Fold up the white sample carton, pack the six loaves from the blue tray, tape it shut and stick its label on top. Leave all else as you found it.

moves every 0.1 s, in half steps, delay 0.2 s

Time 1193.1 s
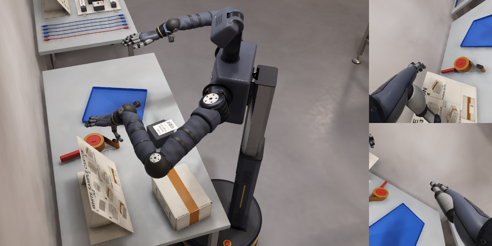C544 R448807694460591492410459482030t556604574i526644597m504653602r482645598l461623585e561779736 L417826562482598490586511449096t515536606i521370607m504370608r488369604l470376585e479779483

L507484428
L505490454
R500500500 L503494478
L500498494
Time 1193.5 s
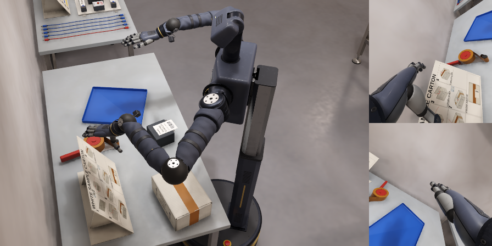C544 R448807693460591492410459482030t556604574i526644597m504653602r482645598l461623585e561779736 L418822544482598490586511449096t515536606i521370607m504370608r488369604l470376585e494773472

hold
hold
B499500501
B495500508
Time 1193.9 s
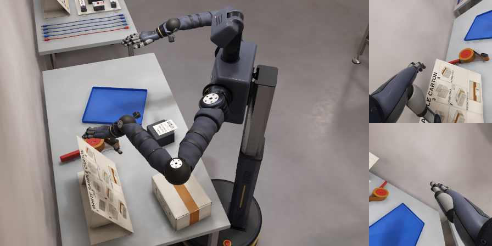C544 R448807694460591492410459482030t556604574i526644597m504653602r482645598l461623585e561779736 L418821542482598490586510449096t515536606i521370607m504370608r488369604l470376585e497772471

B487500521
R503498497 L503498497 B477499537
R506496494 L508496493 B468499551
B462498562
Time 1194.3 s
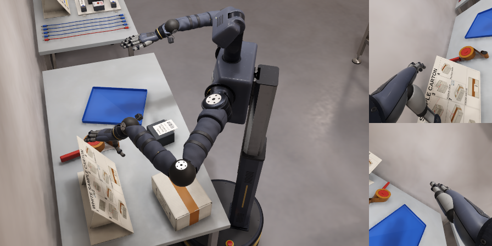C544 R447808689461591490411460479030t556604574i526644597m504653602r482645598l461623585e560779735 L423822537483598489588510453096t515536606i521370607m504370608r488369604l470376585e502772469

R505496496 B457497569
L504500499 B454497574
B454497572
B457497568
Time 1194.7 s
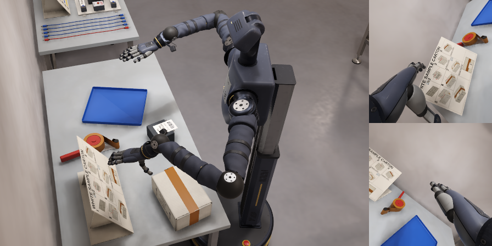C544 R448807662463591483417459462030t556604574i526644597m504653602r482645598l461623585e550779730 L455821508485598486595510470096t515536606i521370607m504370608r488369604l470376585e541772457

R501500502 B461498562
B467498551
L495500504 B475499539
R495502504 B484499524
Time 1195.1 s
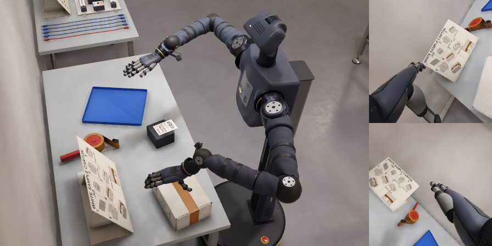C544 R456807636467591477426459447030t556604574i526644597m504653602r482645598l461623585e541779722 L492821486488598484599511489096t515536606i521370607m504370608r488369604l470376585e588772453

L491502503
R493504504 L491502503
hold
R498502501
